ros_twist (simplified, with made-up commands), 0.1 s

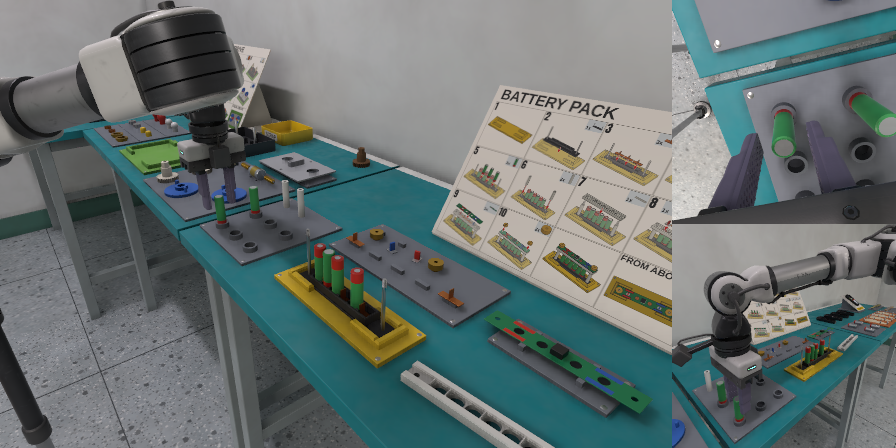R 564 150 59, 0 0 -100, 96 29 0, 38. Base. Camera 506 -689 409, 30 84 -45, 94 -34 -1

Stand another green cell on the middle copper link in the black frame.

twist: {linear: {x: 0.000, y: -0.001, z: -0.009}, angular: {x: 0.00, y: 0.00, z: 0.00}}
gripper: {position: 0.038}
cmd_vel: {linear: {x: 0.000, y: 0.000}, angular: {z: 0.00}}
